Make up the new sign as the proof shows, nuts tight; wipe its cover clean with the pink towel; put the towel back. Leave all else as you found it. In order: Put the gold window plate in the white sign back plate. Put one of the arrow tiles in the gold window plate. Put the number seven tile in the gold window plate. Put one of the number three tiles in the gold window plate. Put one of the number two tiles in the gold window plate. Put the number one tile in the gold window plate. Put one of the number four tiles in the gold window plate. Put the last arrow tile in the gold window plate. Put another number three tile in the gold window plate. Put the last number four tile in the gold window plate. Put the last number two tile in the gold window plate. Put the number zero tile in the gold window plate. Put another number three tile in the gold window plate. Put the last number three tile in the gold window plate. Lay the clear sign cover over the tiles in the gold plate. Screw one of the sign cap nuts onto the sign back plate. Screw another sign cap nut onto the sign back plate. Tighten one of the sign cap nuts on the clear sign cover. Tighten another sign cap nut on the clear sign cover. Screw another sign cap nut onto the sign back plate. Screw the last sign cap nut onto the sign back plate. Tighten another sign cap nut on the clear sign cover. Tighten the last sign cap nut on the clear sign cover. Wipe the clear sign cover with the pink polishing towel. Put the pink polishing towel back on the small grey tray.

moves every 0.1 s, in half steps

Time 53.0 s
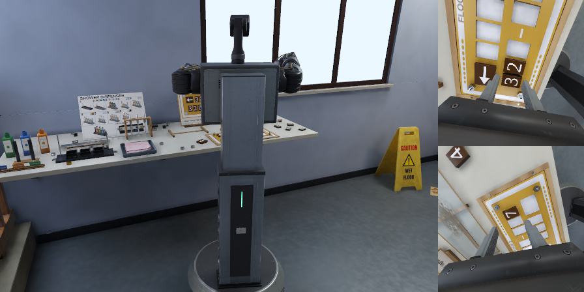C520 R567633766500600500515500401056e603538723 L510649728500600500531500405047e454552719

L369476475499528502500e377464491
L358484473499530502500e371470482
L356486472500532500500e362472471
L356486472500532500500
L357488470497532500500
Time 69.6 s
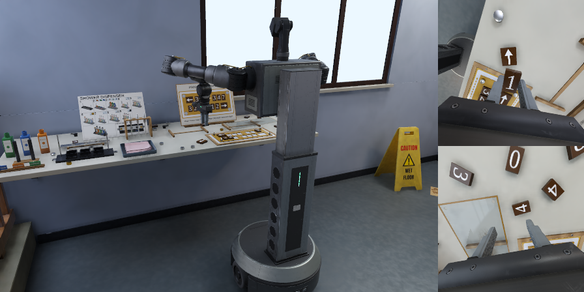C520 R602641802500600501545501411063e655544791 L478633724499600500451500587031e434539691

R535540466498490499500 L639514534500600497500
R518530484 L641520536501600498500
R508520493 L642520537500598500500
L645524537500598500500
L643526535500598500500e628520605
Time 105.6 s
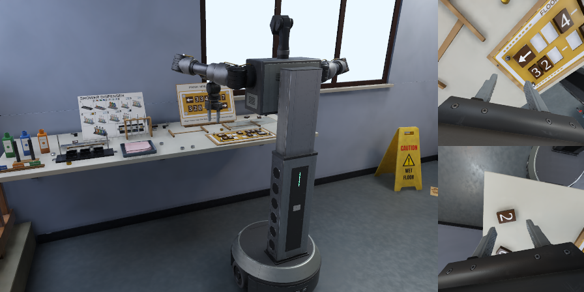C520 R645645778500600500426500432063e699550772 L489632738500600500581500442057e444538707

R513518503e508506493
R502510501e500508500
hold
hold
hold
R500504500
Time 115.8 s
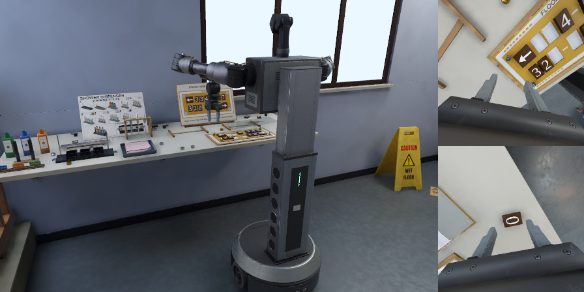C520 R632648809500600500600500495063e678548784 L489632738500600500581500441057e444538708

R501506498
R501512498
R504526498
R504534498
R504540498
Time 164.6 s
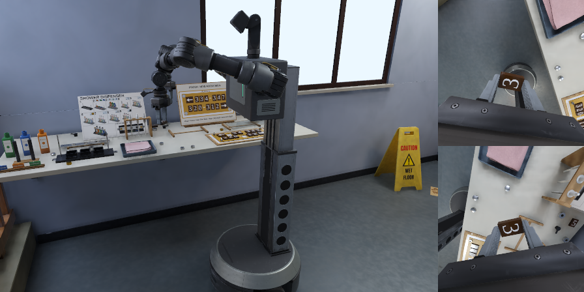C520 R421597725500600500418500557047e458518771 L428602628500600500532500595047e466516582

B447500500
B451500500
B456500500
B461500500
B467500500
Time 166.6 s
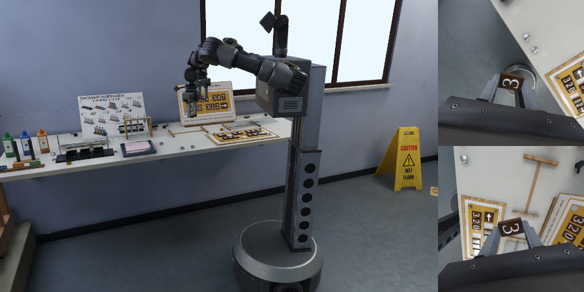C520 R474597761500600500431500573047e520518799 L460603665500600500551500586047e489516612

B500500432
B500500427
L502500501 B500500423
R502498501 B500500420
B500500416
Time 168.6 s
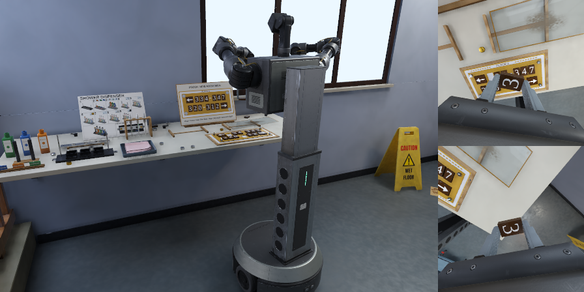C520 R633597805500600500536500593047e687518779 L541602776500600500600500490047e505516727

B500500455
R496498499 B500500462
L497500498 B500500469
B500500477
R497500500 B500500484
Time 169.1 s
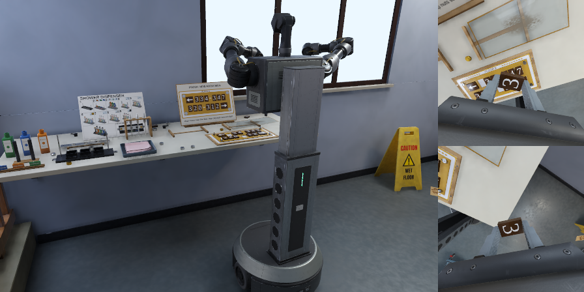C520 R651597798500600500548500588047e701518766 L556603781500600500597500478047e515516738

R496500502 L496498499500498500500 B500500492
hold
hold
hold
L500500500
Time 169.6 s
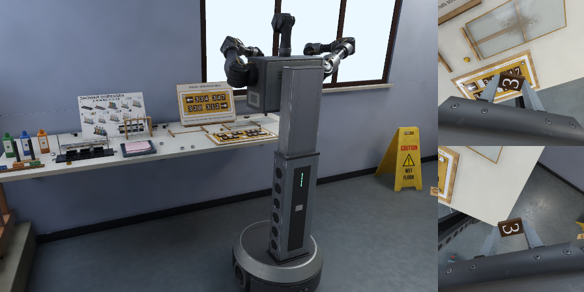C520 R653597797500600500549500587047e702518765 L557602781500600500597500477047e515516739

hold
hold
hold
L497500498
L491506493500506500500
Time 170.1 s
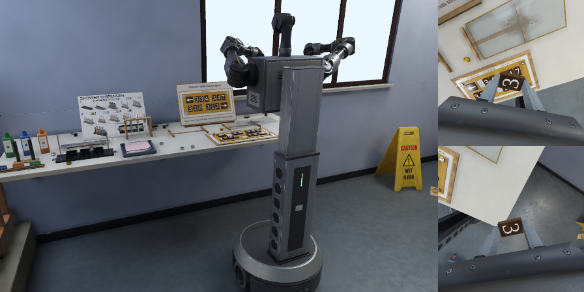C520 R653597797500600500549500587047e702518765 L557602781500600500597500477047e515516739

L480516484500514500500
L459536468500528500500
L439552451500540500500
L419570435500552500500
L411580429498556499500e402526485
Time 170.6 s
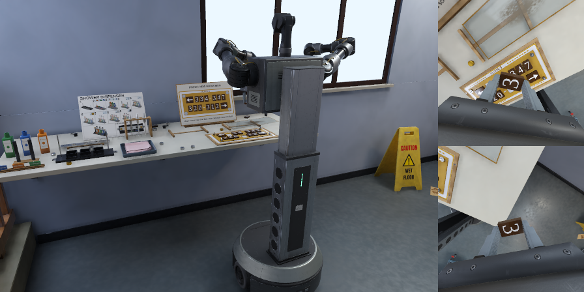C520 R653597797500600500549500587047e702518765 L547612773500600501589501454047e502519738

L408588423498560499500
L411590426498560499500
L412594427500560500500
L415598430500556500500
L420596436500550500500e437554480
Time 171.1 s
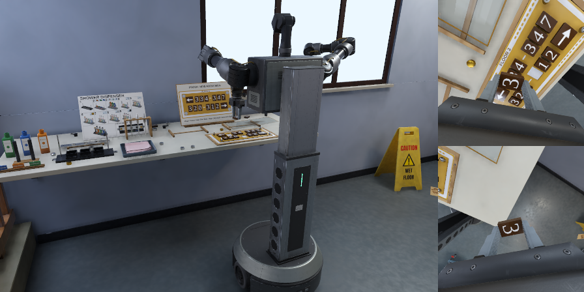C520 R653597797500600500549500587047e702518765 L526634756500600500557500418047e480530733

L433592446500544500500e444564481
L452580461500532500500e453572482
L472566475500520500500e464570487
L486544489
L495526496502504501500
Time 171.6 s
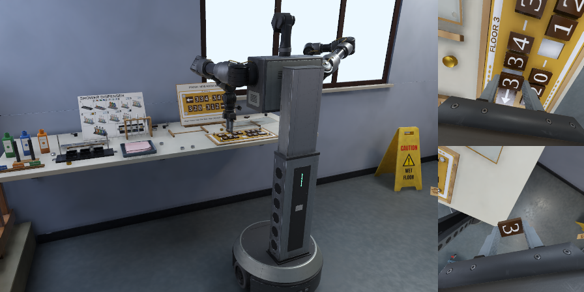C520 R653597797500600500549500587047e702517765 L515651747501600500536499407047e470544729

L500512500
hold
hold
hold
L500502500
L501504498
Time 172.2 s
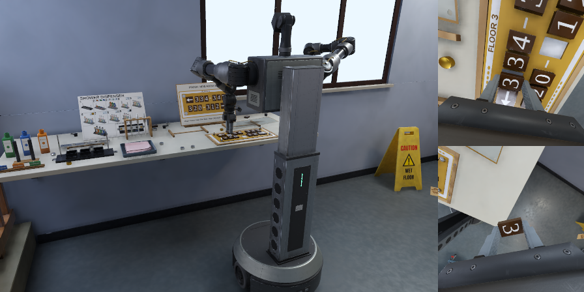C520 R653597797500600500549500587047e702517765 L515653747500600500535500406047e470545729

L501510498
L501512498
L500516500500498500500
L500514500
L501512498
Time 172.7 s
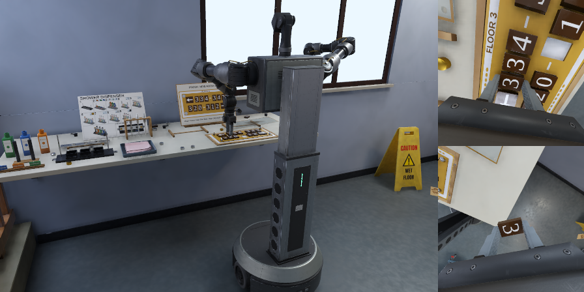C520 R653597797500600500549500587047e702517765 L516656747500600500536500407047e471548730

L501508498
hold
hold
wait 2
L500502500500500500510
hold
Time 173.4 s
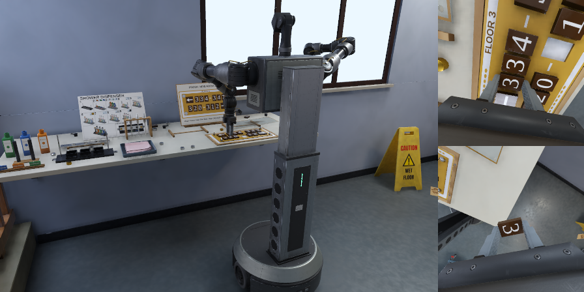C520 R653597797500600500549500587047e702517765 L516657747500600500536500407050e471549730

hold
hold
R493500497500498500500 L500496500
R482504491500496500500 L500490500
R461512479500492500500 L497478500
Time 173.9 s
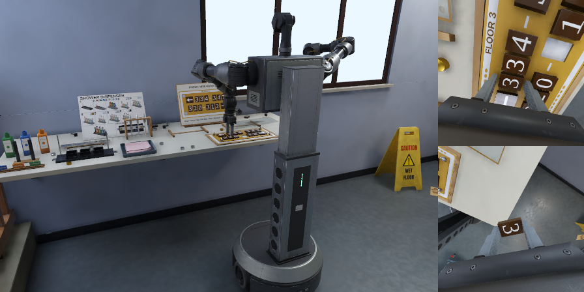C520 R651598796500600500548500588047e702517765 L516656747500600500536500407057e471549730

R435520466500486500500 L493464497500498500500
R409526453500480500500 L481448492500494500500
R390532443500476500500 L463436486500490500500e467446474
R379536437499474502500e399484555 L442432477500482500500e448438456
R373540434499472502500e381486559 L421432467498476499500e432438438
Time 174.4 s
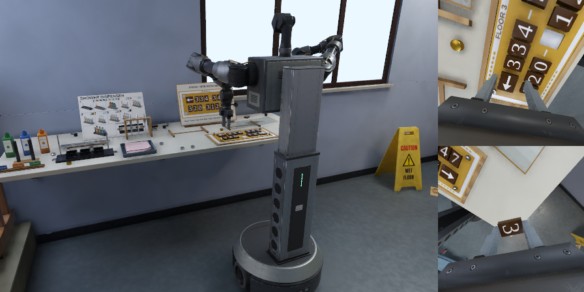C520 R628605784501600500532500595047e686515775 L508643744500600501544501410057e465538725

R373540434499472502500e367492557 L413436464498472499500
R373544434499472502500e357504554 L415446465498474499500
R376546437500472503500 L433462472500478500500
R378548435500472503500 L452476480499486502500
R379550437499474502500 L476488488499492502500
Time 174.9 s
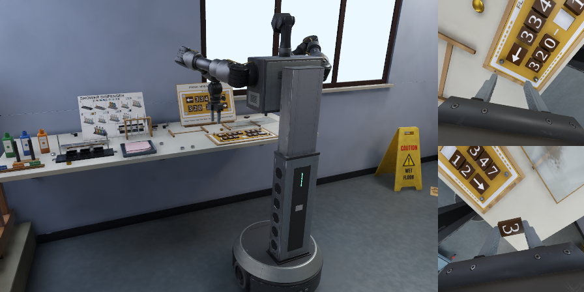C520 R599616769500600500509500600047e652516787 L492633737500600500559500419057e450529709

R381552438500474500500e338532514 L491494495
R381556438500474500500e336540500
R381556438502474501500e344544487
R382558439500474503500e357550477
R384560440500474503500e364556468
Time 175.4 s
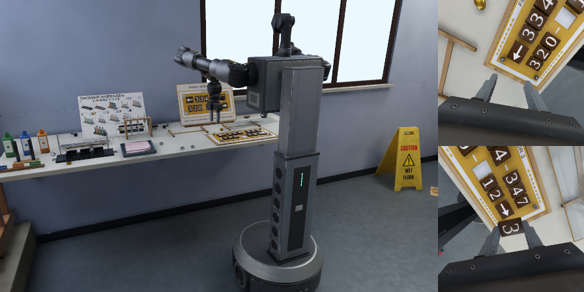C520 R570629754500600500488500599047e614526786 L491632737500600500559500419057e449528708

R384562440499474502500e370558460
R384562440500474500500
R390564443502474501500
R402564450502478501500
R425562463500484503500
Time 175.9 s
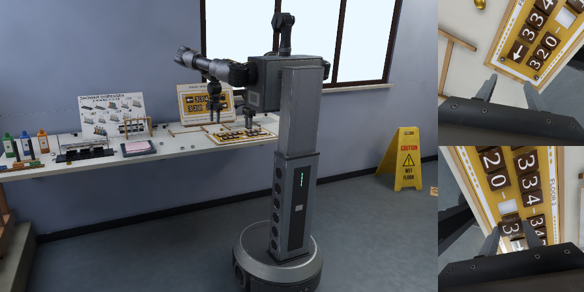C520 R547643742501600500470500595047e585540774 L491633737500600500559500419057e449528709

R452556477500490503500e463564473 Le501500498
R475544490500494503500e483560489
R491530498e497540498 L502500501
R497516500e497516498
Re500510500
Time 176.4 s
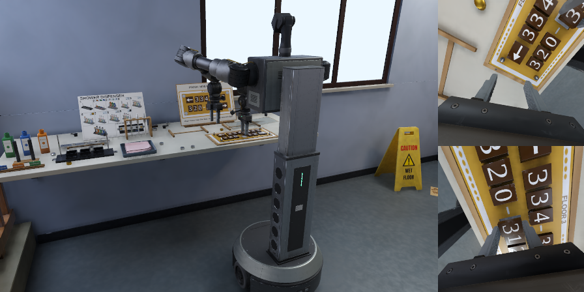C520 R540653739499600500465500594047e580550770 L491632737500600500559500419057e450528708

hold
hold
hold
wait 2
R502500501
R502504501
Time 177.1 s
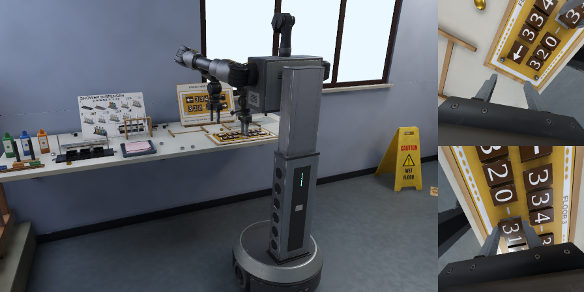C520 R540653738499600500465500594047e580551771 L491633737500600500559500419057e450528708

R502508504
R502514504
R502516504
R502516501e504524501
R500512500e504526501
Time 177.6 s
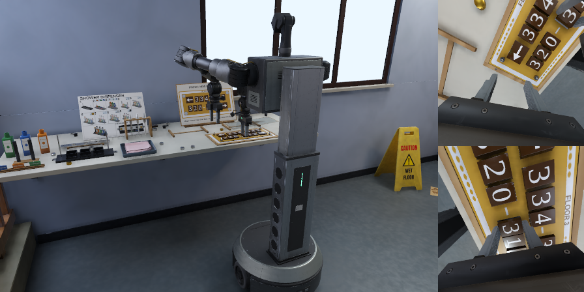C520 R540656739499600500465500594047e581554771 L491632737500600500559500419057e450528708

R501508498e507526503
hold
hold
hold
hold
R500502500501500498510
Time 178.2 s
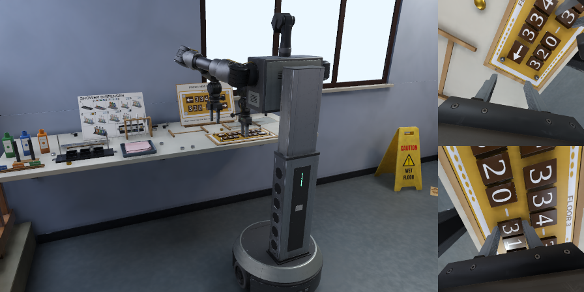C520 R540657739499600500465500594047e582557771 L491632737500600500559500419057e450528708

hold
R500500500
hold
R500496500 L502498504500506500540
R500490500 L504498511500514500540
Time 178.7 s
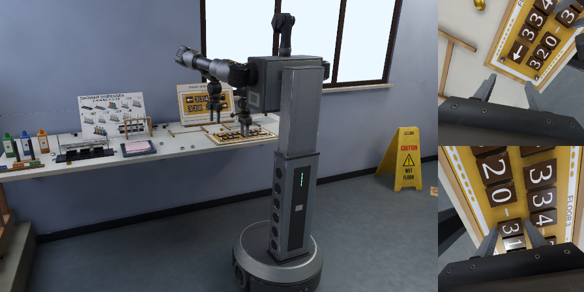C520 R540657739500600501465499594057e581557771 L491632737500600500557500418068e450528709

R503476502 L508498522500534500540
R508462509 L514500537500558500530
R518454525500500500540 L520500552500582500500
R534454547498500499540 L525500561500598500500e540494540
R552458572498500499540 L527500568500608500500e549488544
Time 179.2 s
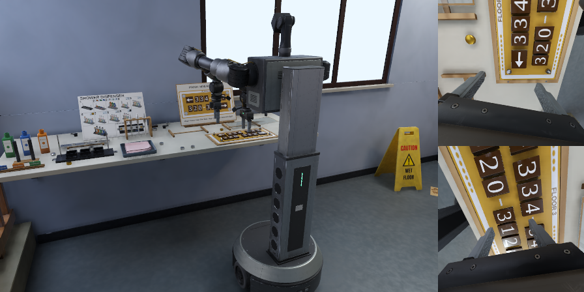C520 R544648745500600501465500594080e586550775 L495632747500600500503500400105e455528715

R567466592500500500533 L528500571500612500500
R577472605 L526502570500612500500e541508538
R582478612 L526504570501612498500e542512537
R582478612 L525506568501612498500e551504538
R582482612 L525506571503612500500e551510538
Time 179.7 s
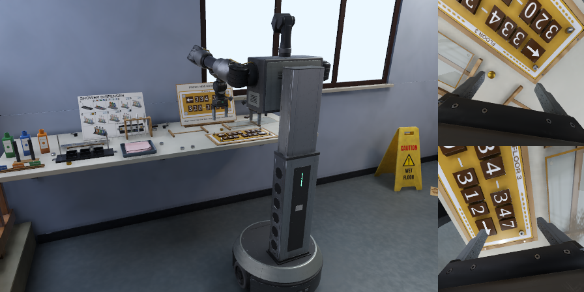C520 R561642767500600501465499594105e609543787 L500633762501600499429500430105e467528725

R584484613 L526508570503612500500e550518537
R584488613 L527512568500612500500e547530535
R582490615498498499500 L525514568500614500500
R582494615 L525516568500614500500e559526535
R582496615 L526514570503612500500e561530533
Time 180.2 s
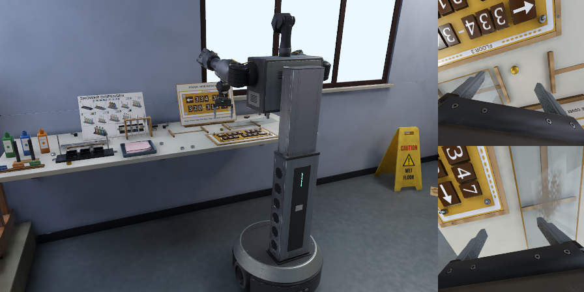C520 R582639797500600499464501593105e632538792 L507636781500600499403500524105e480533734

R584498616 L526516570503612500500e562538532
R582502615 L526520567503610500500e566540530
R581506613 L523524564500604500500e570544531
R579508609 L520528555500590500500e570548525
R574512603e523528503 L516530541500568500500e557550518
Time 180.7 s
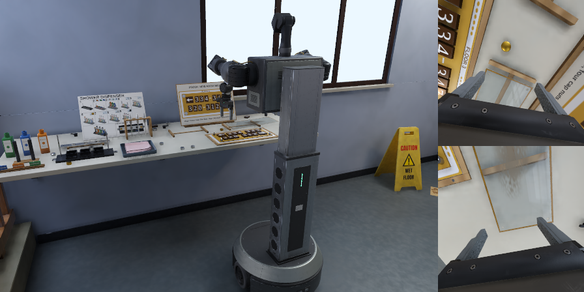C520 R601640824500600499464501593105e643539793 L512642795500600499451501587105e496543741

R563520584 L510530526503542500500e532542511
R547526560 L504526511503520500500e513532503
R527524537 L499516504
R510518516
R502512504 L498502499
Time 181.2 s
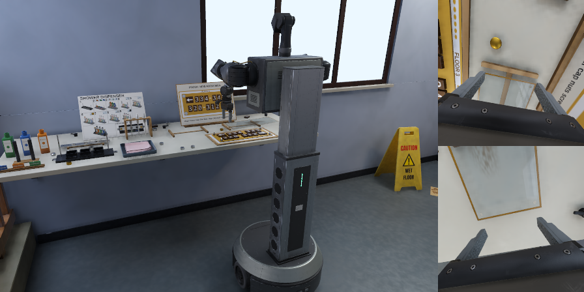C520 R610645835501600499464501593105e644545793 L513646798501600500464500593105e501550742

hold
R500502500
hold
hold
R500502500 L500502500
L504508501
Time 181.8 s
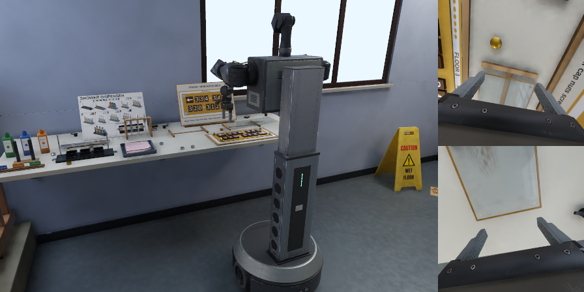C520 R610646835501600500464501593105e643546793 L513646798500600500463500593105e501550742

R503506500 L510520503
R506508499 L513528506
R510512500 L516536505499502502500e536544503
R512512502502500501500 L516538505e538550500
R512514502 L513536503e533542501
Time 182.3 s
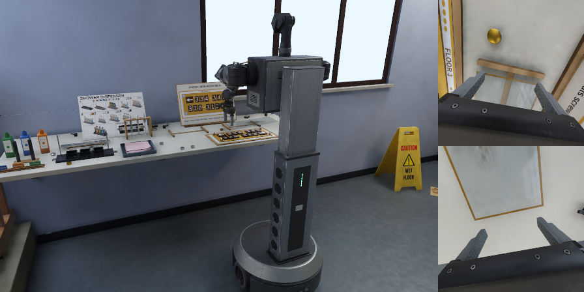C520 R611648835500600500464500593105e644547793 L517654799500600499464501593105e507558743

R510514500 L507530503
R509512502 L504522501
R506510502 L502518501
R504506501500502500500 L499510502
R503504500 L500506500
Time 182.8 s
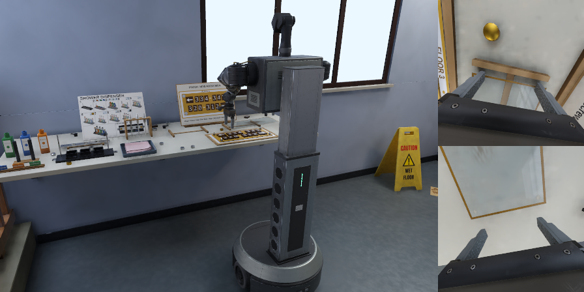C520 R613651836500600500464500593105e645549793 L517658799500600500464500593105e511562742

R503502500 L501506498
L503506500
L507506501
L510506503
L515506504
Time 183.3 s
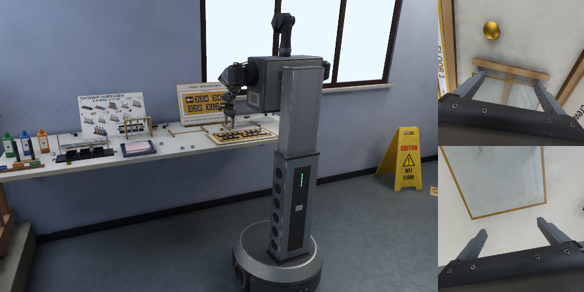C520 R613651835500600500465500594105e646549793 L518658800500600500464500593105e512563742

L517506504
L516506503
L515506504
L510506503
hold
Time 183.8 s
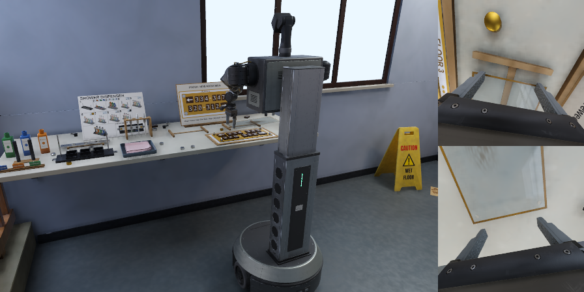C520 R613651835500600500465500594105e646549793 L521658801500600500464500593105e516564743

L504504501
L503500500
L503496500
L498490499
R500500500 L491486495
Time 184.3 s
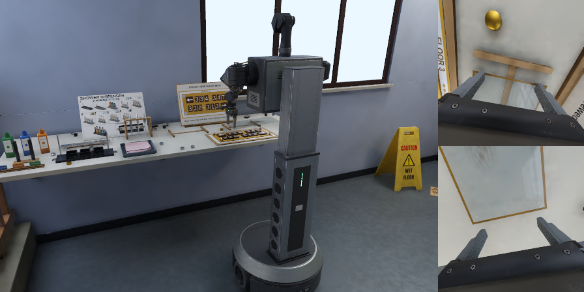C520 R613651836500600500465500594105e646549793 L521657801500600500464500593105e516563743

L485486493
L481490492
L482492493
L485496496
L493498497
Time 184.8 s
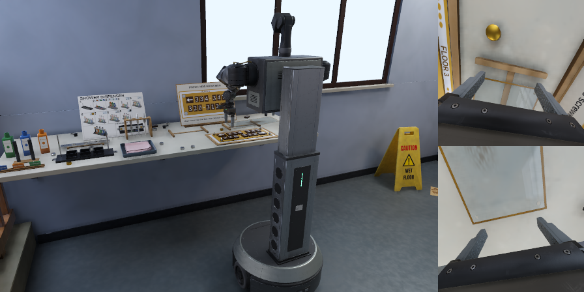C520 R613651836500600500465500594105e646549793 L517655799500600500464500593105e510560743

L496500499
L498500499
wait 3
R498500499
R498502499 L498502499
R495504496 L498506499
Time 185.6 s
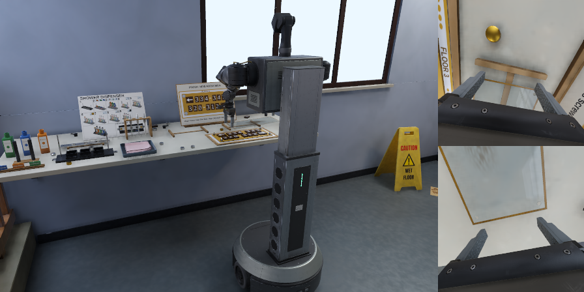C520 R613651836500600500465500594105e645550793 L517655799500600500464500593105e509560743

R495508496 L498510499
R494512495 L498514499501502498500
R494516498 L498516499
R494516498 L500518500
R494514498 L504516501
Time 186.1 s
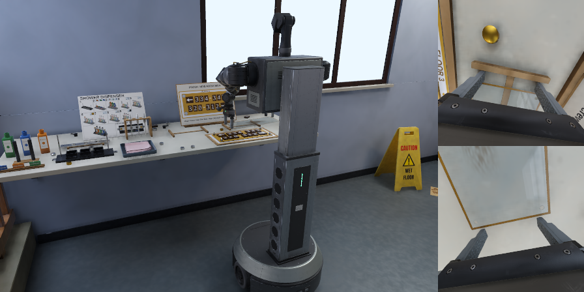C520 R612654835500600500465500594105e644552793 L517659799501600500465500594105e509562742

R495512496 L507512501
R493508497 L509506502
R490504497 L507502503
R490500497 L510500503
R488500496
